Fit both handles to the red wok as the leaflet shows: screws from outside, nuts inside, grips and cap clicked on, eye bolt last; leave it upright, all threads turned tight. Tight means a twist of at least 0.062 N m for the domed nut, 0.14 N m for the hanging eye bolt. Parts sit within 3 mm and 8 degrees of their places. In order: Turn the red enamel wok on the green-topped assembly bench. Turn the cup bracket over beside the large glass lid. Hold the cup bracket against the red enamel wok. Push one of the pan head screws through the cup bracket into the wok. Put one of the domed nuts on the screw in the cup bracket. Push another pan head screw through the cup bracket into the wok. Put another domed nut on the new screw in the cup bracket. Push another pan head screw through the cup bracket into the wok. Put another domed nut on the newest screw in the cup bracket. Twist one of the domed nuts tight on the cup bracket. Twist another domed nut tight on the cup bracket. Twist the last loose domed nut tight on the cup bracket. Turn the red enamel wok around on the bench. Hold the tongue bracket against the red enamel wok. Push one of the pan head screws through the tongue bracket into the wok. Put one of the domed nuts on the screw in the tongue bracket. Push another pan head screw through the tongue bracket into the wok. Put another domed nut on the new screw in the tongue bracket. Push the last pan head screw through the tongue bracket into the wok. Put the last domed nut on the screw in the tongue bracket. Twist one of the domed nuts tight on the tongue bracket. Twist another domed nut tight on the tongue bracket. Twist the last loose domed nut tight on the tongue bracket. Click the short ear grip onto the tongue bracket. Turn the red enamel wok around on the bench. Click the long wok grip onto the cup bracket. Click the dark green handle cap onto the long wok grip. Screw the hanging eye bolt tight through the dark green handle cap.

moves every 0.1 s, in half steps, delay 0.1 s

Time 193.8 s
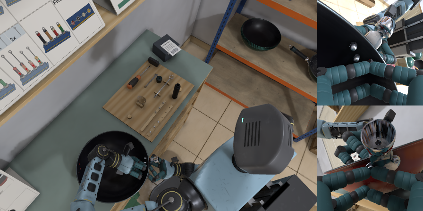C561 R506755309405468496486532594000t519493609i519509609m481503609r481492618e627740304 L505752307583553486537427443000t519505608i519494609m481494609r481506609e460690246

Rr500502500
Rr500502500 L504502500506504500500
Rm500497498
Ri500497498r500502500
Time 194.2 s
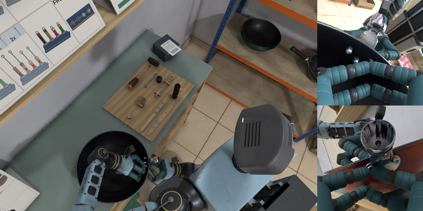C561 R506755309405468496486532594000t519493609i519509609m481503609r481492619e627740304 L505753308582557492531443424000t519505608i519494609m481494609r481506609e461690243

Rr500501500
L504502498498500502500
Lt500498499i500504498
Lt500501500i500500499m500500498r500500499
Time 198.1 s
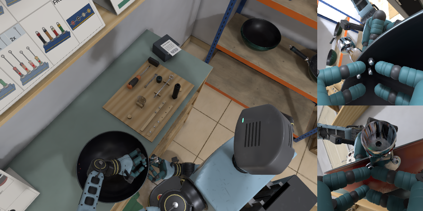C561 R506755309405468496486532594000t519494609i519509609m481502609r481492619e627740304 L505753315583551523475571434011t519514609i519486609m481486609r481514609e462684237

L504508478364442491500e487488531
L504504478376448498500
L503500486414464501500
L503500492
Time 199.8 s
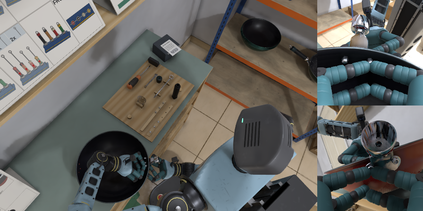C561 R506755309405468496486532594000t519494609i519509609m481502608r481492619e628741304 L505755310582557504510492401000t519506610i519492610m481494610r481507609e460682244

L504494520628554510500t500496497i500506496m500504497r500495497
L505488518633552517500m500504498
L505484516637550521500m500505497r500495497
L507480513637548521500t500495497i500507495r500495497
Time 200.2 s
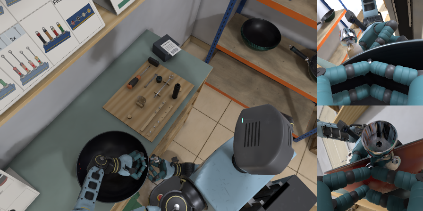C561 R506755309405468496486532594000t519494609i519509609m481502608r481492619e628741304 L505754313583554515486546412000t519507609i519493609m481494608r481506608e461684240

L507480509637548517500i500508495m500506496r500494497
L510480505635550515500
L510480501636552511500t500494496i500509493m500507495r500493495
L512480497634556511500
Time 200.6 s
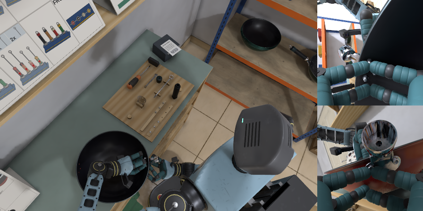C561 R506755309405468496486532594000t519494609i519509610m481502608r481492619e628741304 L506751316585543531461590483000t519506609i519492609m481495608r481506608e463685235

L513480493634560511500t500493495i500510492m500508494r500492494e487512533
L513482489631566513500e484512545
L513484485631568515500i500512491m500509493r500491493e484512549
L512488481633568513500
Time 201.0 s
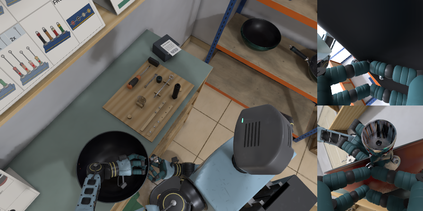C561 R506755309405468496486532594000t519494609i519509610m481502608r481492619e628741304 L507747315593526527463572559000t519506609i519492609m481495608r481506608e462687239

L510492479636564509500t500492494i500513489m500510492r500490492
L506496476636560503500
L504500476637560499500t500491493i500514488m500511491
L502504478637562499500i500514487m500512490r500489491
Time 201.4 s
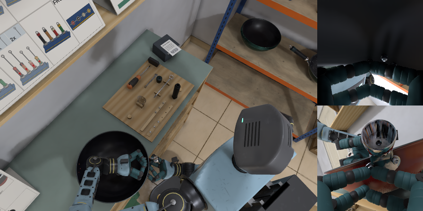C561 R506755309405468496486532594000t519494609i519509610m481502608r481492619e628741304 L508746311598518508490508599000t519506609i519493610m481495608r481505608e460689246

L500508478635566499500
L497512482634566503500i500515486r500488490
L497516484636568505500t500490492i500516485m500513489r500488489e496502522
L497518488638566507500e497494510
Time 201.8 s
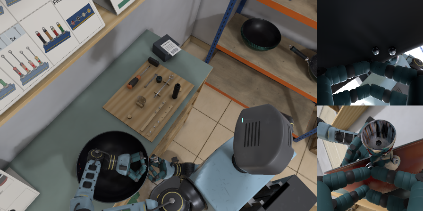C561 R506755309405468496486532594000t519493609i519509609m481502608r481492619e628741304 L508747307597520487523438575000t519506609i519493610m481495608r481505608e459693251

L495520492638564509500
L496520496640560511500
L496520500640558509500
L496520506640556507500
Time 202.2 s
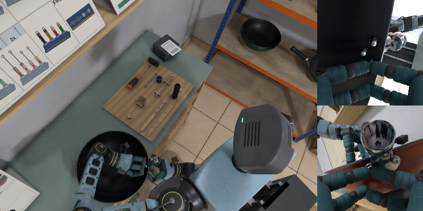C561 R506755309405468496486532594000t519493609i519509609m481502608r481492619e628740304 L506750306589540477541409501000t519506609i519493610m481495608r481505608e459692251

L497518510632552505500
L499512508596538502500
L502506504556522501500
hold
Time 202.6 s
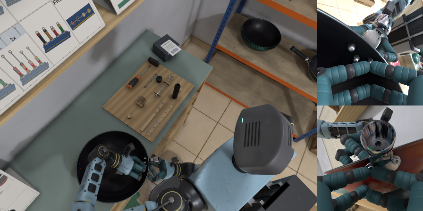C561 R506755309405468496486532594000t519493609i519509609m481502608r481492619e628740304 L505753307582556488534436431000t519506609i519493610m481495608r481505608e461690245

hold
hold
hold
Lt500495497i500509493m500507495r500493495
Lt500500499i500501500m500500499r500500501
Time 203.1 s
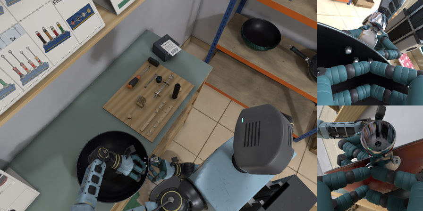C561 R506755309405468496486532594000t519493609i519509609m481502608r481492619e628740304 L505754308582557490530444423000t519506609i519493610m481495608r481505608e461690244

Lt500502500i500498500m500498500r500502500
Lt500505500i500495500m500496500r500504500
Lt500508500i500492500m500493500r500506499
Lt500506500i500492500r500506500
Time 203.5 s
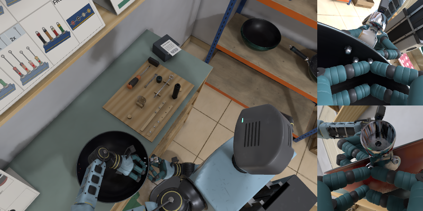C561 R506755309405468496486532594000t519493609i519509609m481502608r481492619e628740304 L505754307582557490530444423000t519507609i519492609m481493609r481507609e461690244

Li500496500
Li500499500
Lm500499500
hold
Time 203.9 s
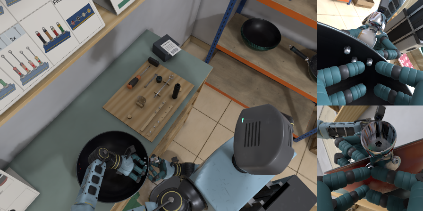C561 R506755309405468496486532594000t519493609i519509609m481501608r481492619e628741304 L505754307582557490530444423012t519514609i519485609m481487609r481513609e461690244

L502496498478490500500
L502490494438476501500
L503484492400462500500e491506537
L507480493374452498500e490508543
L508480495364448495500e490506547
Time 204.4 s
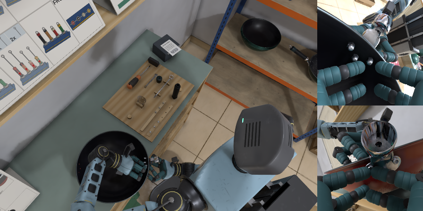C561 R506755309405468496486532594000t519493609i519509609m481501608r481492619e628741304 L505753306583554485537426444012t519514609i519486609m481486609r481514609e460690246

L510478499360444491500e495512536
L510478503360442491500e498512524
L509480507360438491500e499506510
L511482511362436493500
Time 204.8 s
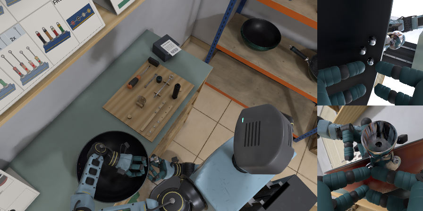C561 R506755309405468496486532594000t519493609i519509609m481501608r481492619e628740304 L506749306590537477540409511012t519514609i519486609m481486609r481514609e459692252

L509484515364434495500
L509486517364432497500
L507490519363434501500
L504494520363438501500
